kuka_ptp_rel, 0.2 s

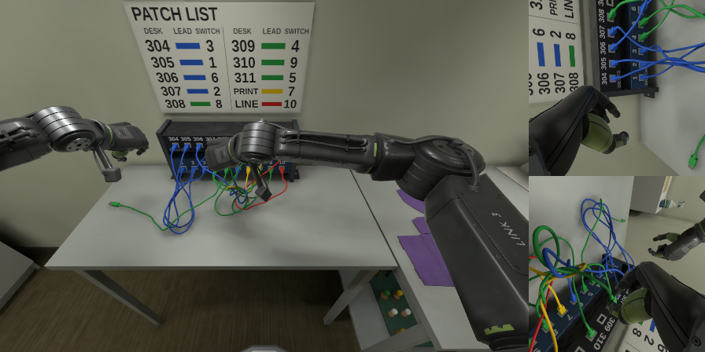R joints 92 14 -89 95 52 -51 -27, 563 103 1008, 83 -3 -55, -12 97 -22, 1, tips 16 36 124, 17 59 125, 7 45 63, -10 43 56, -22 42 51. L joints 121 66 -122 103 63 -47 -4, 576 388 1012, 38 53 -76, -78 63 4, 16, tips 15 -25 125, 15 -68 125, 6 -44 74, -10 -40 66, -22 -39 60. Torso joints 373. Base. Head 0 42. Camera 107 2 1349, 75 0 -67, 0 -100 0

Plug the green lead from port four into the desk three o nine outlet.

R: PTP_REL {A1 -1.75, A2 0.41, A3 2.53, A4 -4.71, A5 3.07, A6 3.48, A7 0.19}
R: GRIP(0.0)
L: PTP_REL {A1 -1.87, A2 1.60, A3 0.08, A4 -0.56, A5 -6.02, A6 3.46, A7 1.83}
L: GRIP(16.0)
